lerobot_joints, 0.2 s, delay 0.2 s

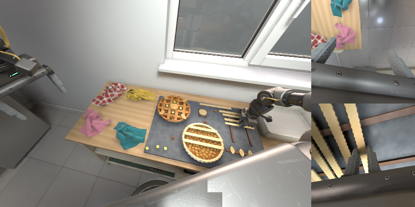R joints 64 77 -105 74 -49 5 29, 347 -673 37, 1 0 -100, -87 49 0, 17. L joints 142 32 -119 119 -71 38 -143, 438 239 469, 1 0 -100, -70 71 0, 110. Torso joints 821. Base. Head -16 50. Camera 125 -22 733, 62 -18 -77, -28 -96 0
{"right_j1.pos": 64.1, "right_j2.pos": 77.3, "right_j3.pos": -104.8, "right_j4.pos": 74.4, "right_j5.pos": -49.4, "right_j6.pos": 4.5, "right_j7.pos": 28.8, "right_grip.pos": 15, "left_j1.pos": 141.7, "left_j2.pos": 32.4, "left_j3.pos": -118.6, "left_j4.pos": 119.2, "left_j5.pos": -70.9, "left_j6.pos": 37.5, "left_j7.pos": -143.0, "left_grip.pos": 100, "t1.pos": 821.3, "forward.pos": 0.0, "left.pos": 0.0, "turn_left.pos": 0.0, "pan.pos": -16.0, "tilt.pos": 50.0}

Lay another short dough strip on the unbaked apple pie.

{"right_j1.pos": 67.8, "right_j2.pos": 80.2, "right_j3.pos": -102.6, "right_j4.pos": 78.0, "right_j5.pos": -55.2, "right_j6.pos": 3.2, "right_j7.pos": 28.3, "right_grip.pos": 12, "left_j1.pos": 141.7, "left_j2.pos": 32.3, "left_j3.pos": -118.6, "left_j4.pos": 119.1, "left_j5.pos": -70.9, "left_j6.pos": 37.5, "left_j7.pos": -143.0, "left_grip.pos": 100, "t1.pos": 821.3, "forward.pos": 0.2, "left.pos": 0.0, "turn_left.pos": 0.0, "pan.pos": -16.1, "tilt.pos": 49.9}
